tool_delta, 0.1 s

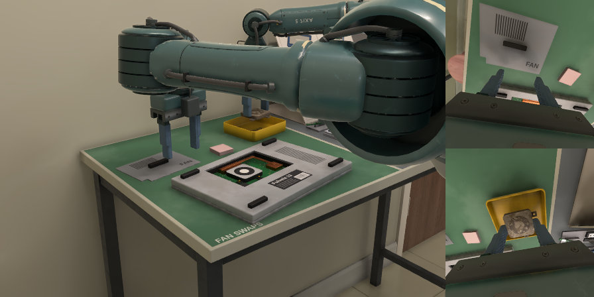R 77 363 1200, 0 100 0, 71 0 71, 54. L -92 375 972, 0 100 0, 71 -1 71, 64. Base. Camera 425, -1 36 93, 100 2 0

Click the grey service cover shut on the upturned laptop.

R500500499500500500495 L538484502501500500500
